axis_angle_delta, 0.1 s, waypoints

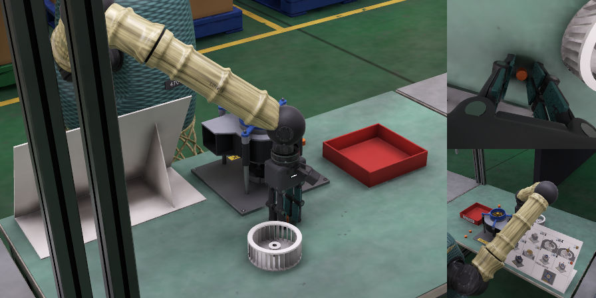R 798 -137 20, 0 -1 -100, -6 -100 1, 31. Base. Camera 1816 -1129 987, -68 55 -49, 65 76 -4

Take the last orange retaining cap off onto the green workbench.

position: 0.0 0.0 7.0; rotation: 0.09 -1.00 -0.04 0.1
base: 0.0 0.0 0.0
